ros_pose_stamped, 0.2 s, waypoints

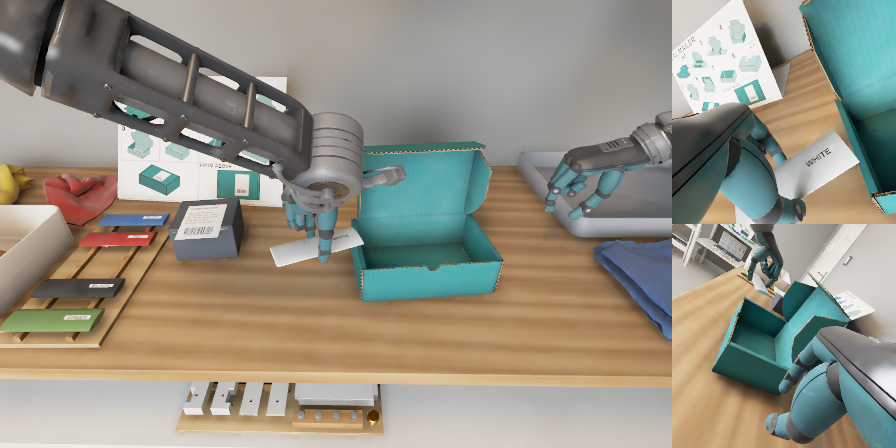R -136 -254 126, 14 21 -97, 55 79 26, 14, tips 15 27 124, 15 67 125, 7 43 74, -10 40 66. L -35 161 118, 5 0 -100, -100 5 -5, 27, tips 15 -17 124, 15 -74 125, 6 -44 67, -10 -42 59. Base. Camera -486 324 471, 76 -33 -55, -41 -91 -1
right_pose: {position: {x: -0.1364, y: -0.2539, z: 0.1261}, orientation: {x: 0.298, y: 0.946, z: 0.124, w: 0.037}}
right_gripper: {position: 0.0138}
right_thumb: {thumb_x: 0.0151, thumb_y: 0.0265, thumb_z: 0.1243}
right_index: {index_x: 0.0152, index_y: 0.0675, index_z: 0.1255}
right_middle: {middle_x: 0.0065, middle_y: 0.0432, middle_z: 0.0737}
right_ring: {ring_x: -0.0098, ring_y: 0.0402, ring_z: 0.0662}
left_pose: {position: {x: -0.0345, y: 0.1607, z: 0.1179}, orientation: {x: -0.688, y: 0.725, z: -0.018, w: 0.016}}
left_gripper: {position: 0.0270}
left_thumb: {thumb_x: 0.0154, thumb_y: -0.0169, thumb_z: 0.1240}
left_index: {index_x: 0.0148, index_y: -0.0740, index_z: 0.1252}
left_middle: {middle_x: 0.0063, middle_y: -0.0438, middle_z: 0.0668}
left_ring: {ring_x: -0.0098, ring_y: -0.0421, ring_z: 0.0586}
base: {forward: 0.0000, left: 0.0000, turn_left: 0.000}

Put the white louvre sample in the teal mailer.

right_pose: {position: {x: -0.1364, y: -0.2538, z: 0.1262}, orientation: {x: 0.298, y: 0.946, z: 0.124, w: 0.037}}
right_gripper: {position: 0.0139}
right_thumb: {thumb_x: 0.0152, thumb_y: 0.0264, thumb_z: 0.1249}
right_index: {index_x: 0.0157, index_y: 0.0676, index_z: 0.1255}
right_middle: {middle_x: 0.0065, middle_y: 0.0432, middle_z: 0.0739}
right_ring: {ring_x: -0.0098, ring_y: 0.0402, ring_z: 0.0663}
left_pose: {position: {x: -0.0542, y: 0.1112, z: 0.1152}, orientation: {x: -0.667, y: 0.744, z: -0.023, w: 0.018}}
left_gripper: {position: 0.0119}
left_thumb: {thumb_x: 0.0152, thumb_y: -0.0231, thumb_z: 0.1234}
left_index: {index_x: 0.0159, index_y: -0.0683, index_z: 0.1245}
left_middle: {middle_x: 0.0063, middle_y: -0.0438, middle_z: 0.0667}
left_ring: {ring_x: -0.0098, ring_y: -0.0417, ring_z: 0.0590}
